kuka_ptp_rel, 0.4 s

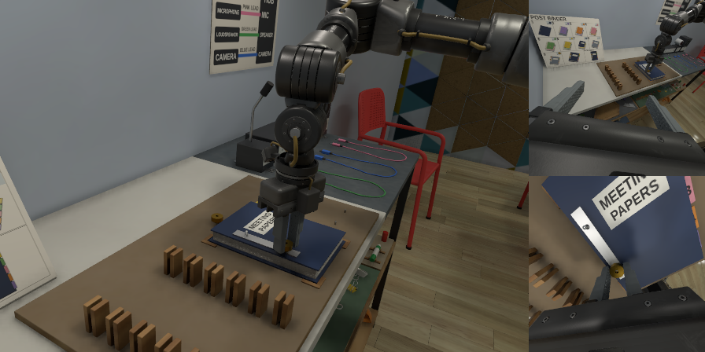R joints 96 20 -111 106 -70 0 32, 487 -149 60, 0 0 -100, -61 -79 0, 24. L joints -34 61 71 140 -60 27 -97, 357 378 307, 62 -70 -37, -77 -64 -6, 110. Torso joints 732. Base. Camera 448 435 419, 14 -91 -38, -98 -19 9

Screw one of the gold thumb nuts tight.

R: PTP_REL {A1 0.29, A2 -0.20, A3 -1.14, A4 -0.01, A5 1.18, A6 -0.05, A7 45.79}
R: GRIP(0.0)
L: PTP_REL {A1 -0.11, A2 -0.27, A3 -0.39, A4 -0.02, A5 0.06, A6 -0.20, A7 -0.51}
SET_torso({t1 2.7})
